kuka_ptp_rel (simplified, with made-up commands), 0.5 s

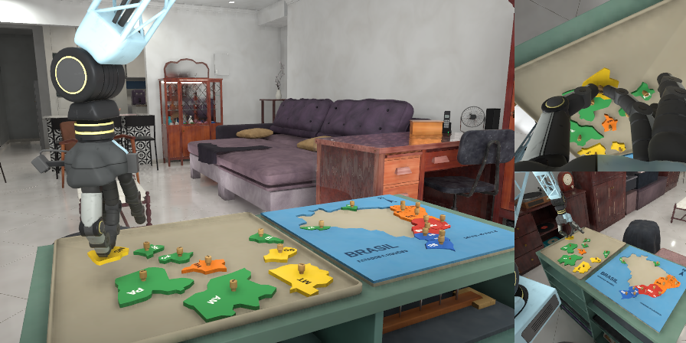R joints -20 52 6 86 -11 41 73, 768 299 82, 4 -3 -100, 75 -66 6, 6, tips 0 -15 176, 30 104 172, 0 14 178, -30 108 170. Torso joints 536. Base. Camera 102 550 326, 73 -66 -19, -67 -74 -1

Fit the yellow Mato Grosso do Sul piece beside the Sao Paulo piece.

PTP_REL {A1 9.66, A2 -5.30, A3 4.10, A4 12.86, A5 -5.84, A6 -7.95, A7 -20.58}
GRIP(0.0)
SET_index({index_x 0.0, index_y -2.1, index_z 0.8})
SET_ring({ring_x 0.0, ring_y -1.0, ring_z 1.0})
